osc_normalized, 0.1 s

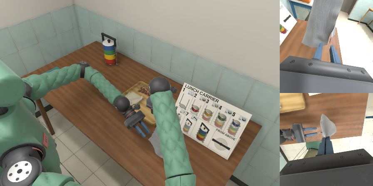R 657 -182 1150, 9 5 -99, 45 -89 0, 2. L 627 -105 962, 27 -86 -43, -95 -30 1, 24. Base. Camera 277 -745 1931, 33 66 -68, 89 -45 -1

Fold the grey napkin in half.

[0.000, 0.000, 0.000, 0.000, 0.000, 0.000, 0.93, -0.016, -0.018, 0.014, 0.014, 0.002, 0.033, 0.56, 0.000, 0.000, 0.000]
